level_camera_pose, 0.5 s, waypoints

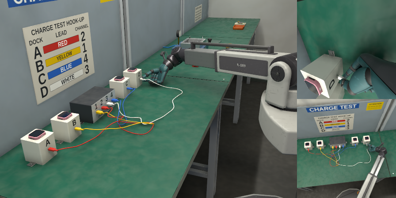R -38 544 1541, -89 -1 -46, -5 100 8, 0, tips 17 42 122, 16 60 122, 7 32 71, -8 29 64, -17 31 57. Base. Camera 590, -1 40 92, 100 3 0
R490636635411499454495600508000t500500500i500500500m500500500r500500500l500500500 B500500500

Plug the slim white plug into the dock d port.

R490636637419499441494600507000t501511496i502488497r499500498l501500501
